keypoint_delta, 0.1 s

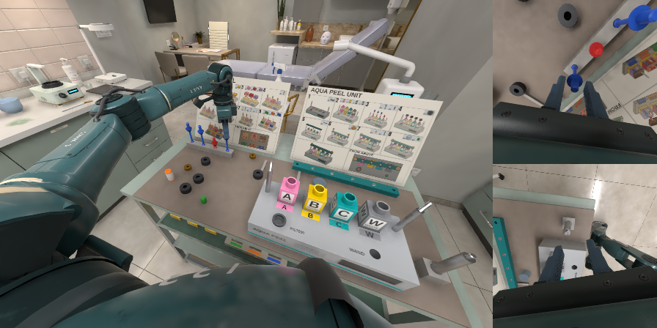R 444 254 90, 0 100 0, -3 0 -100, 39. L -81 356 561, 0 100 0, -14 0 99, 32. Base. Camera 479, 0 68 73, 100 0 0

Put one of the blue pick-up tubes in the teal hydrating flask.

L500500500504500475496500525 B500500500
